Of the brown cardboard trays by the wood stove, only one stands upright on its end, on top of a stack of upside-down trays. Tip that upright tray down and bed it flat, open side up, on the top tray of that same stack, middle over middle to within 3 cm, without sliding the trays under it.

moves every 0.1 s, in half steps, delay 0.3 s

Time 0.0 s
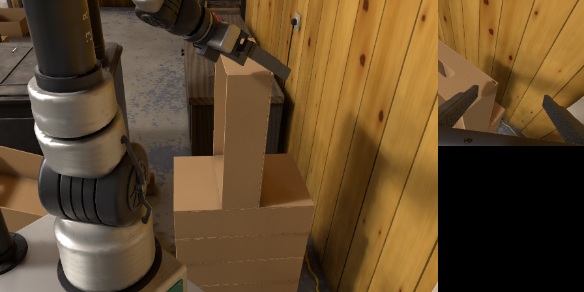C533 R528581453570556544559489420128e463494349

hold
R496496504500504500500
R490492510500512500500
R480488518502522500500
R472484524502530502497
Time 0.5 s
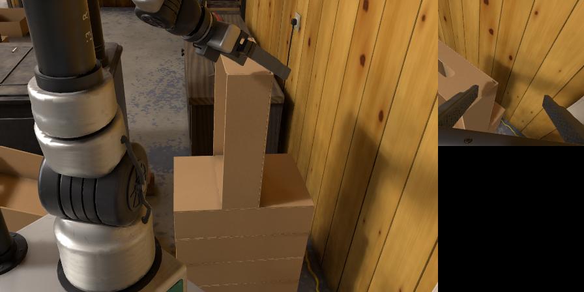C533 R528581453570556544559489420128e463494349

R464480527502538502500
R453476533502542502500
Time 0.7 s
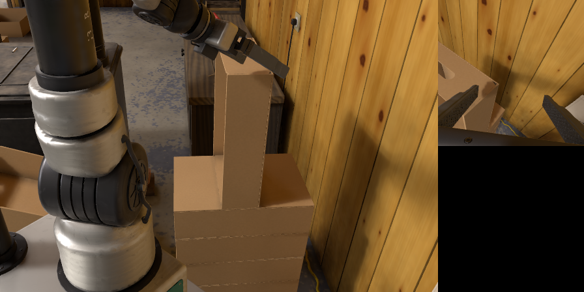C533 R527580454572556541556489418128e463494350

R445476535504546502500
R439478537504546502494
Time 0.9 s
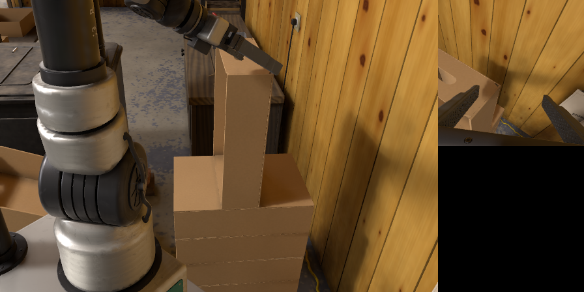C533 R525579456575556535548490413125e464494354

R431484539506548502500
R421490543508546502495
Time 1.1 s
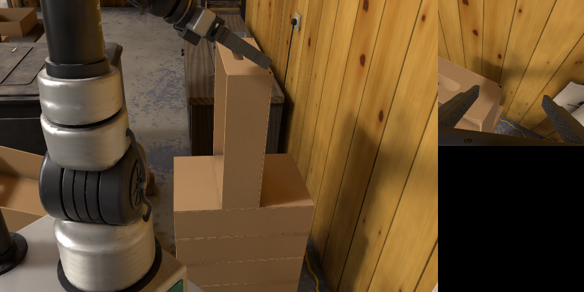C533 R521576459579556525537491407125e464494361

R409510540514540500500
R399534536518528500495
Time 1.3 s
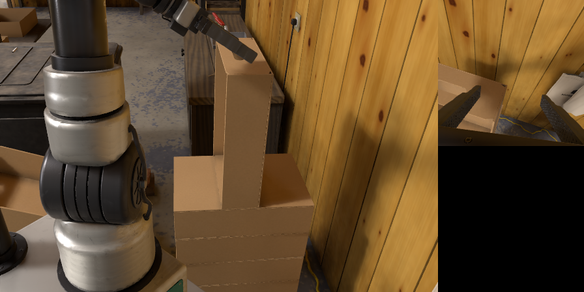C533 R516574462581557515523492403119e464495370

R404568524520510500500
R418596513520492500496
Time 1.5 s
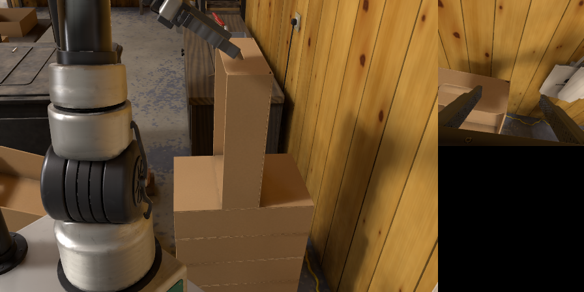C533 R509574466582557505510495401114e463498380

R440616497516478498500
R458626487512472498496
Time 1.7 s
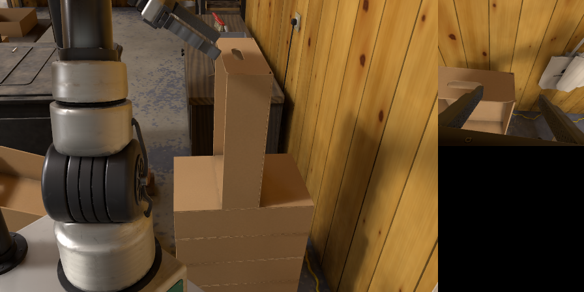C533 R500577469582557501501501400109e461500388

R472632484508470500500
R482634482504472502497
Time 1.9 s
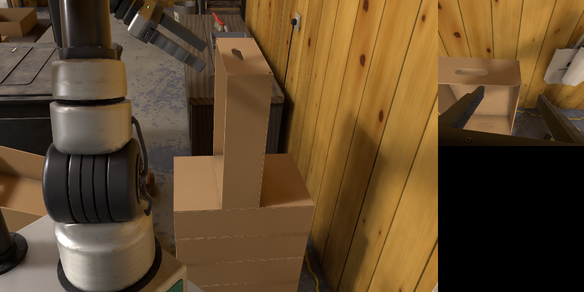C533 R493585470583556507504506400105e459502392

R490638480500478502500
R496638480498486502497
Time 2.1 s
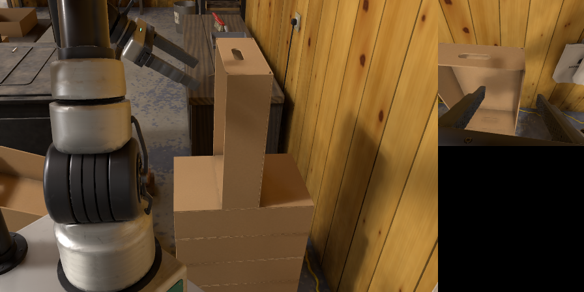C533 R490596469582554516513510401101e457503393

R502638480494494502500
R506638482492502502500
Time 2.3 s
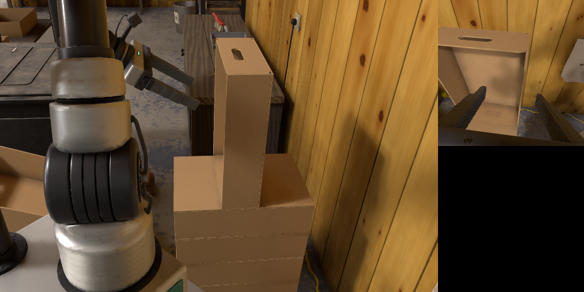C533 R488608468581554524521511403098e456504396

R508632484488508502500
R510620488488514502497
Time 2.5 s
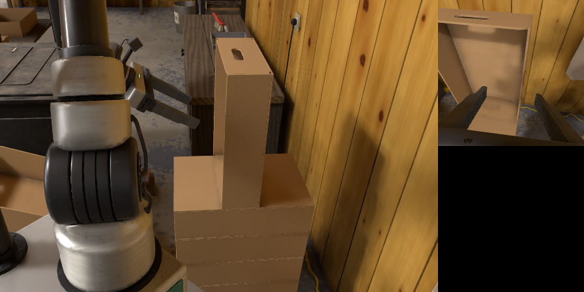C533 R488620466580555526525511404095e454507401

R510600490488518502500
R508578494490518500500
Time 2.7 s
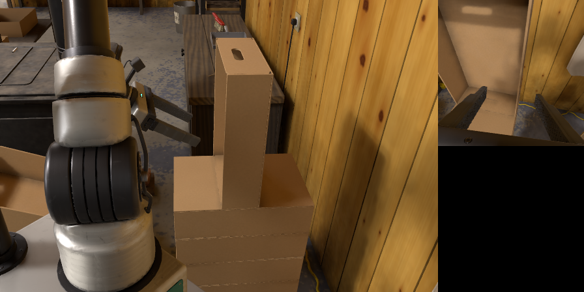C533 R489632464580555524524508403095e453513409

R506552496492514500500
R502528498
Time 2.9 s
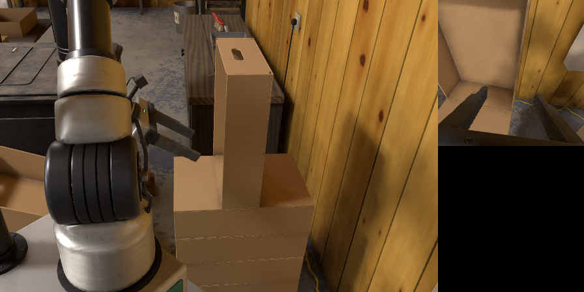C533 R490642463580556518519504402092e451520417

hold
hold
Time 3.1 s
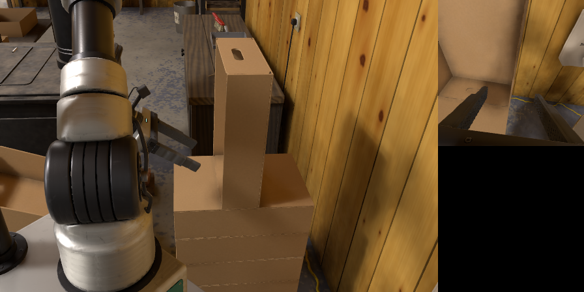C533 R490648463581557512514501401092e451526423

hold
R516510502
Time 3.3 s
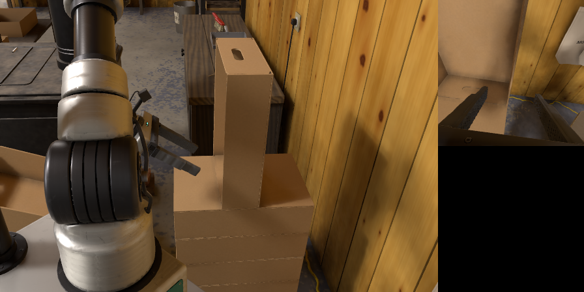C533 R491650463582557510512500401092e451529425

R532522505
R556538509
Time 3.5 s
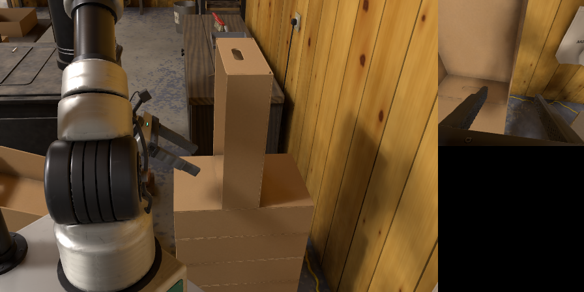C533 R491651463582557510512500401092e451529425

R570548511
R582558513500500502500
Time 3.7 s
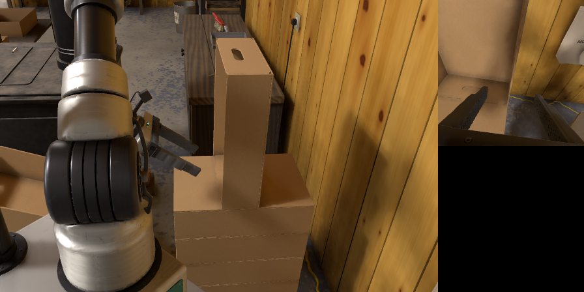C533 R492651463581557510512500401092e451530426

R588562511
R590564514
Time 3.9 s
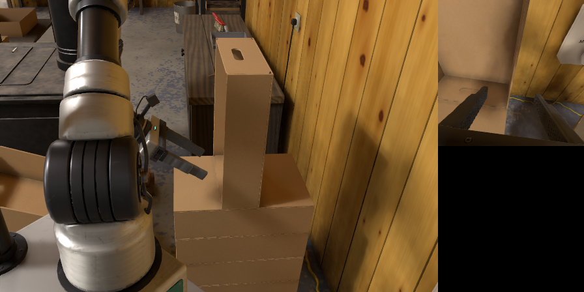C533 R497655463582557510512500401092e452531427

R588562511500500500474
R578556511
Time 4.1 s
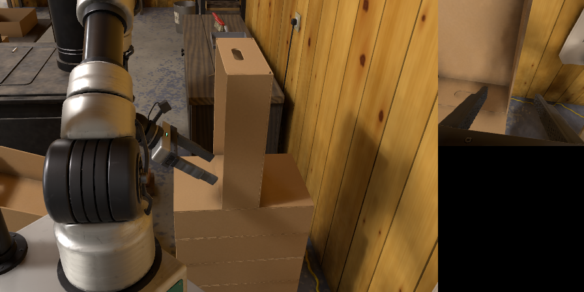C533 R504660465581557509511500401092e455535430

R564546507500500500460
R548534507500498502470
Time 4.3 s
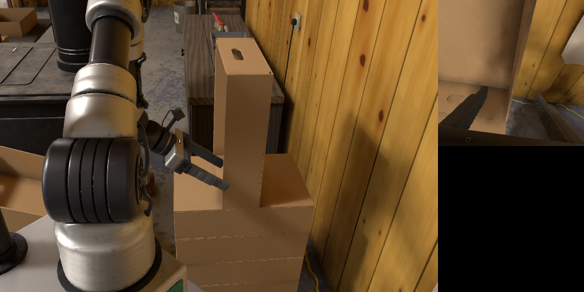C533 R511665465581558509511500401092e458539433

R534524505
R520512504
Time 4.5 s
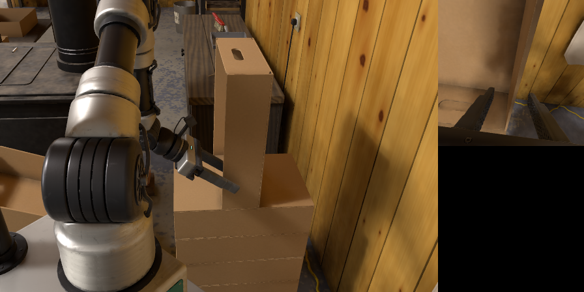C533 R518670466581557509511500401056e461544436

R508506502502500500500
R502502500
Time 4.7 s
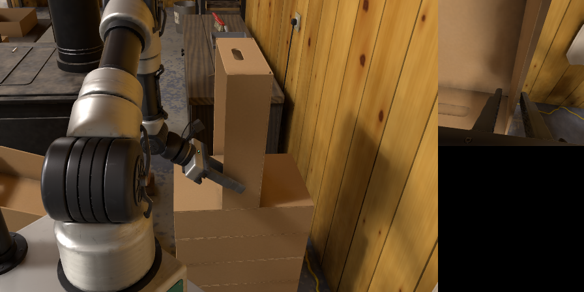C533 R522673467581558509511500401036e463547437

R500500500500500500464
hold
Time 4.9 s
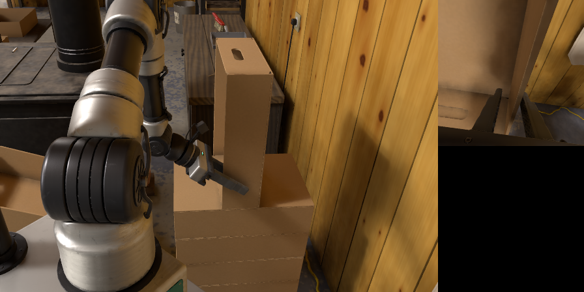C533 R524674467581558509512500401036e464548437

R500500500
hold
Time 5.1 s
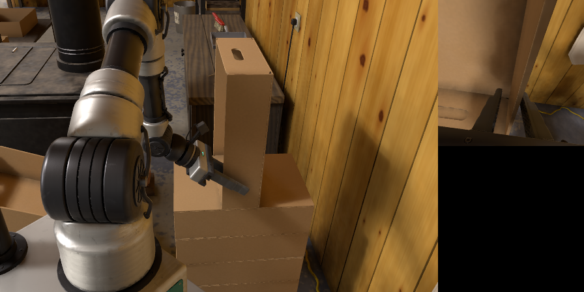C533 R524674467581558510512500401026e464548438

hold
hold
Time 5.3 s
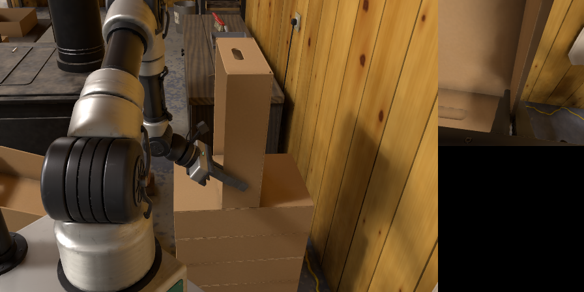C533 R524674467581558509512500401005e464548438

R494492500
R484482498500500500500
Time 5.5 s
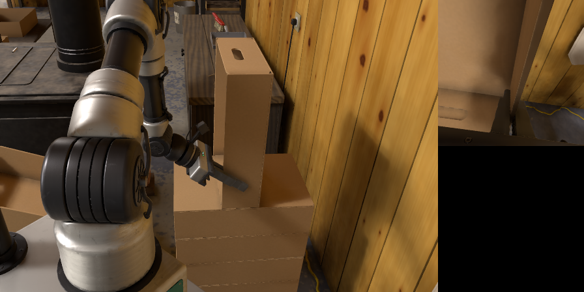C533 R524674467581558509512500401005e464548438

R460476495
R434478491
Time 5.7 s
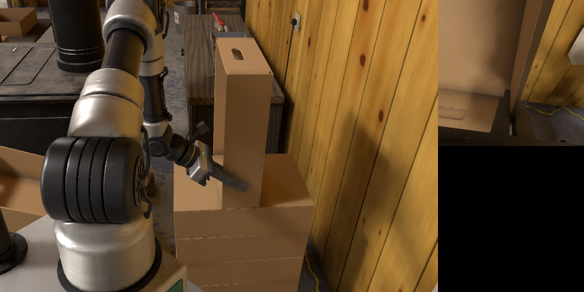C533 R524674467581558509512500401005e464548438

R410486488
R394492486
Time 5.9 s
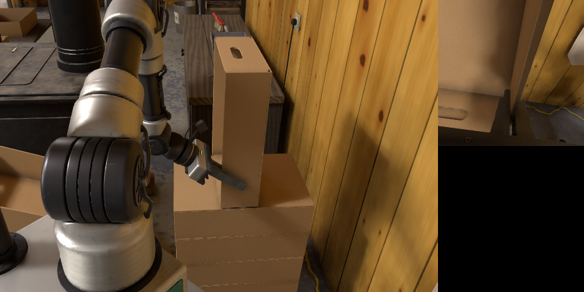C533 R523673467581558509512499401005e464547437

R394496486
R404498486500502500500
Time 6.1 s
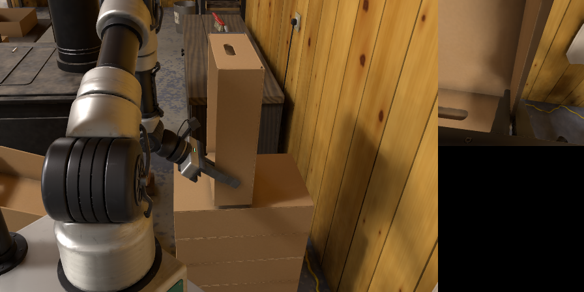C533 R517671466581558509512500401005e462545436

R424500489
R442500493
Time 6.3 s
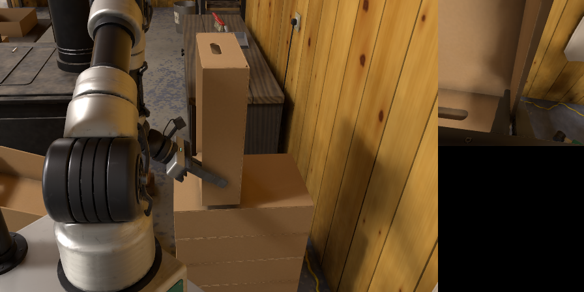C533 R507670465581558509512500401005e457544436

R464500495
hold
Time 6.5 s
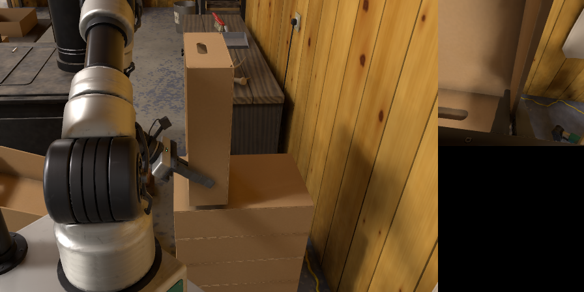C533 R499670464581558509511500401005e453544435

R496500500502500500500
R500500500
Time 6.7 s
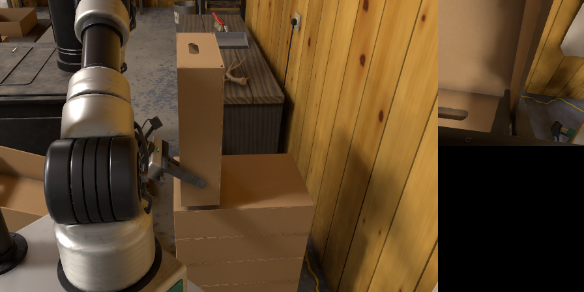C533 R495670464581558508511499401005e450545435

hold
hold
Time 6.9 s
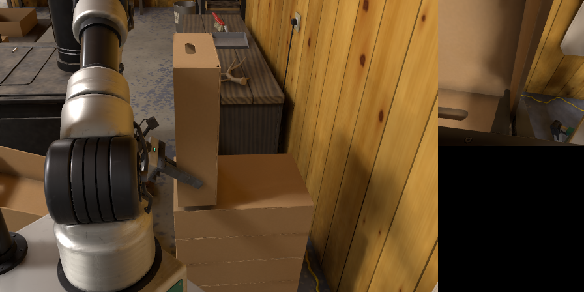C533 R493670463581558508511499401005e449545435

R500498500502500506500
R500494500500500512500
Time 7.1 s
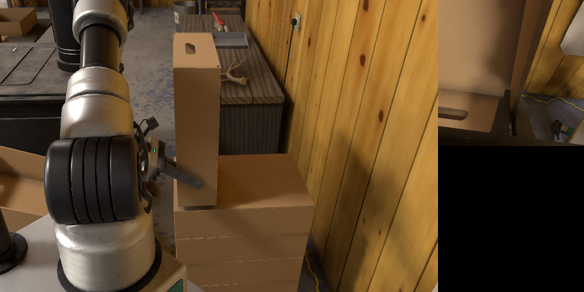C533 R493670463581558509511500401005e449545435

R502492500500500518500
R502492502500500522500
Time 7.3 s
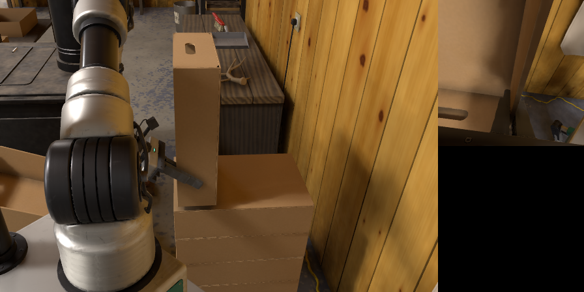C533 R493670463581558509511500401005e449545435

R502492502500500526500
R502494500498502528500
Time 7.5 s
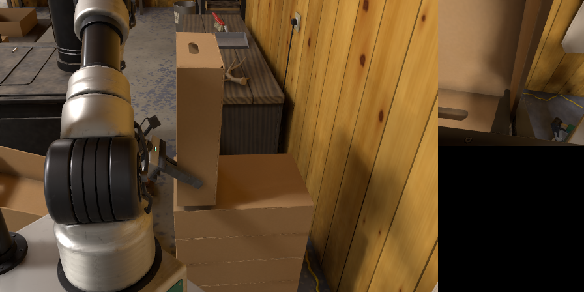C533 R493670463579561509511500401005e451543434

R502492500497502530500
R502494500497500532500
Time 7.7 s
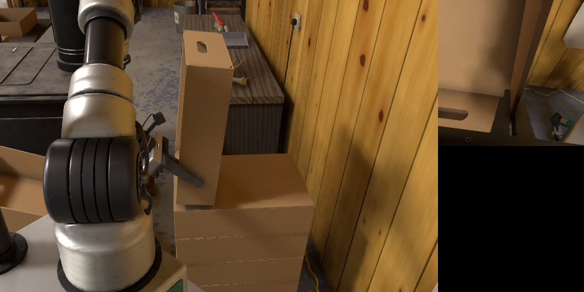C533 R493669463574566508511500401005e454540433

R502494500497500534500
R502494500497500536500
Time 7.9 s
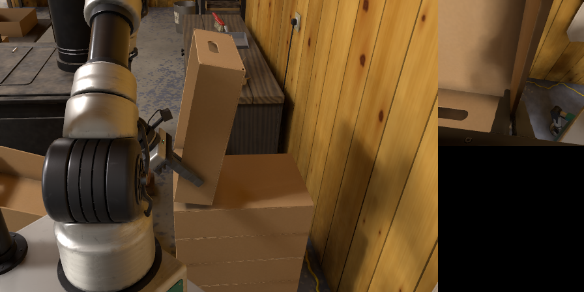C533 R494669463568573507511500401005e458536431

R502496500497500540500
R502498500497500542500
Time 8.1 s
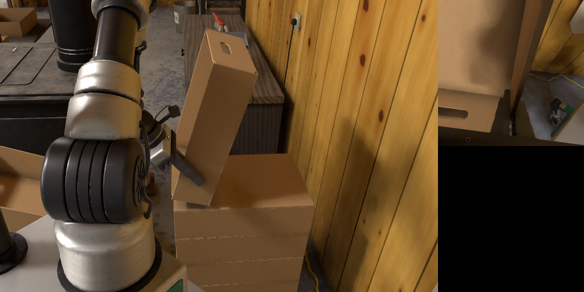C533 R494668463561579507511500401005e463532428

R502500502497500544500
R502502502495500546500
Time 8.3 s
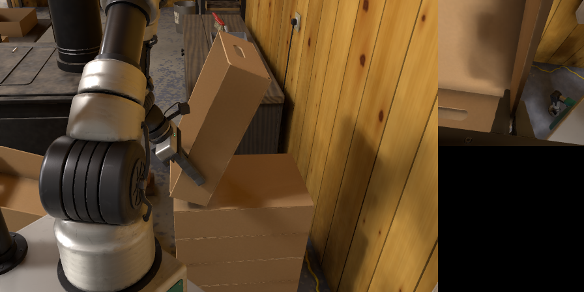C533 R494668463552585506511500401005e469528426

R500504504497500546500
R502506502497500546500
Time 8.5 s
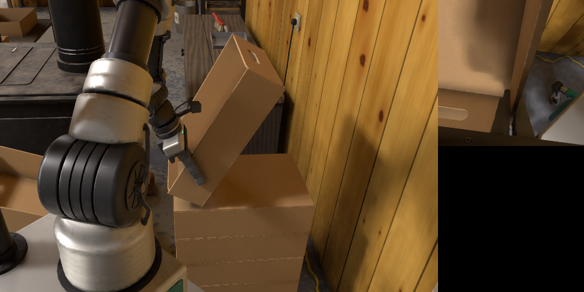C533 R494668463541591504511500401005e476525422

R500508502497502542500
R500508502497502538500
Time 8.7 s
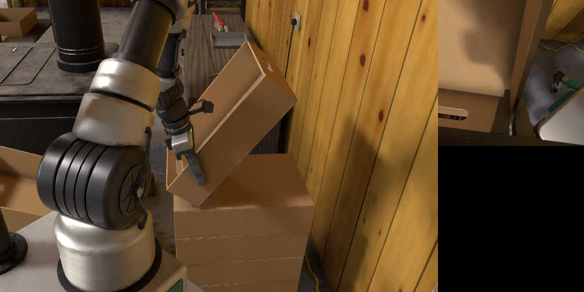C533 R494668463528596503511500401005e484524419

R500510500497500536500
R500510502499500532500
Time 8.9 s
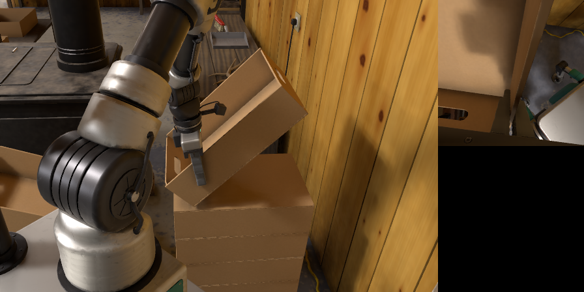C533 R494669463514599502511500401005e494525416

R500510502499500530500
R498512502500500528500
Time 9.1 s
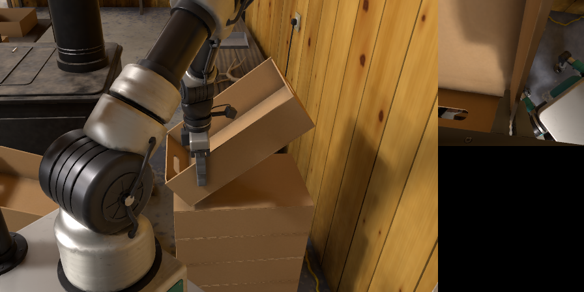C533 R494670463503600500511500401005e504527413

R500512502498500526500
R500512500498500524500
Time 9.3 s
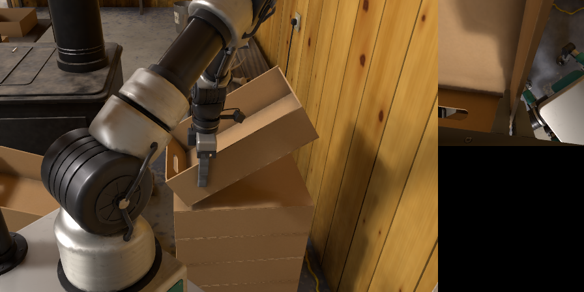C533 R494671463493600500511501401005e512531410

R500510500500502522500
R500510500500502520500
